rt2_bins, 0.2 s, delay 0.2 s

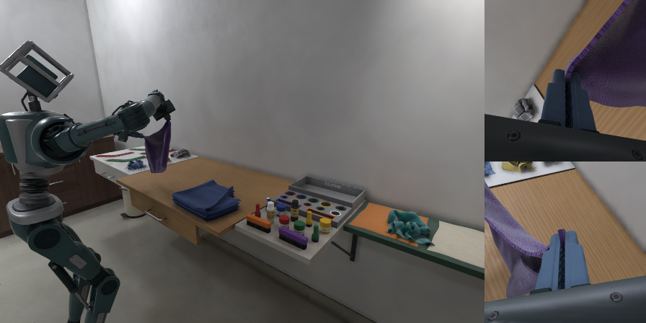R 554 -141 1241, 61 59 -52, 79 -40 47, 3. L 540 160 1114, 89 -30 -34, -44 -36 -82, 3. Base. Camera -193 -1348 1403, 71 64 -29, 67 -74 -1

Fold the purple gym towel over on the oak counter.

0 126 128 119 123 126 138 252 128 134 133 137 122 123 243 128 128 128
